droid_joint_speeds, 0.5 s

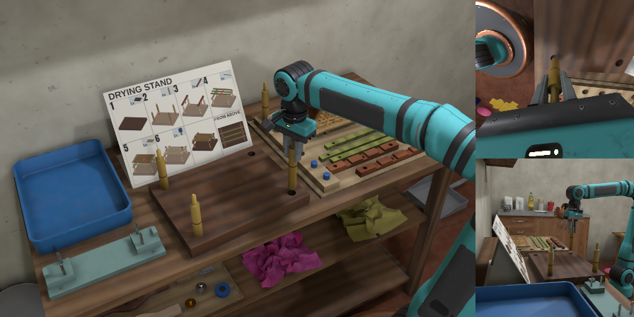R joints -11 -14 112 0 83 82, 500 83 178, 0 0 -100, 95 32 0, 23. Base. Camera -347 675 975, 70 -35 -62, -48 -88 -4

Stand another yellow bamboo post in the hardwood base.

[0.00, 0.00, 0.03, 0.00, -0.02, 0.00, 1.00, 0.000, 0.000, 0.000]
